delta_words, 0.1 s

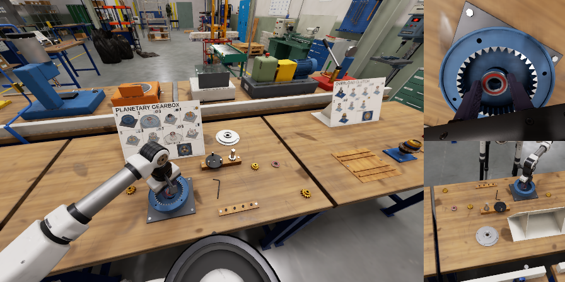R -170 541 285, 0 100 0, -63 0 -78, 41. Base. Camera 605, 0 68 73, 100 0 0

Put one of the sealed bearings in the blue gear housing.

R left 2 down 1 near 2 close 10 B500500500
